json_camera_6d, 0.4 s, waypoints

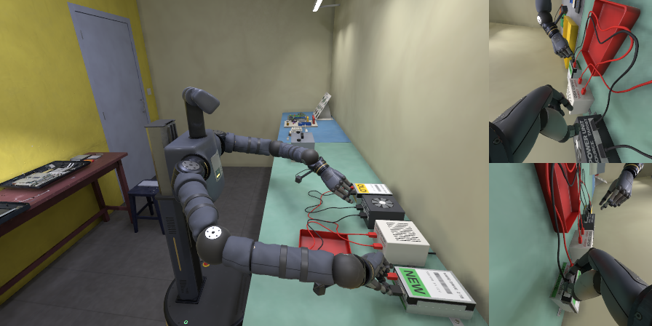R 384 334 659, 74 66 11, 23 -41 88, 2, tips 16 33 125, 17 56 125, 7 45 62, -10 43 56, -22 42 51. L 406 139 954, 76 65 8, 10 -25 96, 16, tips 15 -25 125, 15 -69 125, 6 -43 74, -10 -41 66, -22 -39 60. Base. Camera 627, -6 -93 -37
{"right": {"position": [0.384, 0.334, 0.659], "rotation": [-0.630, 0.631, 0.454, 0.230, -0.406, 0.884], "gripper": 0.002, "thumb": [0.016, 0.033, 0.125], "index": [0.017, 0.056, 0.125], "middle": [0.007, 0.045, 0.062], "ring": [-0.010, 0.043, 0.056], "little": [-0.022, 0.042, 0.051]}, "left": {"position": [0.406, 0.139, 0.954], "rotation": [-0.643, 0.722, 0.255, 0.105, -0.247, 0.963], "gripper": 0.016, "thumb": [0.015, -0.025, 0.125], "index": [0.015, -0.069, 0.125], "middle": [0.006, -0.043, 0.074], "ring": [-0.010, -0.041, 0.066], "little": [-0.022, -0.039, 0.060]}, "base": [0.000, 0.000, 0.000]}

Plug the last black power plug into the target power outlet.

{"right": {"position": [0.395, 0.334, 0.657], "rotation": [-0.626, 0.638, 0.448, 0.221, -0.405, 0.887], "gripper": 0.000, "thumb": [0.020, 0.071, 0.107], "index": [0.023, 0.022, 0.106], "middle": [0.006, 0.045, 0.062], "ring": [-0.010, 0.043, 0.056], "little": [-0.021, 0.042, 0.051]}, "left": {"position": [0.407, 0.140, 0.954], "rotation": [-0.644, 0.721, 0.255, 0.104, -0.247, 0.963], "gripper": 0.017, "thumb": [0.015, -0.025, 0.125], "index": [0.015, -0.070, 0.126], "middle": [0.006, -0.043, 0.074], "ring": [-0.010, -0.041, 0.066], "little": [-0.022, -0.039, 0.060]}, "base": [0.000, 0.000, 0.000]}
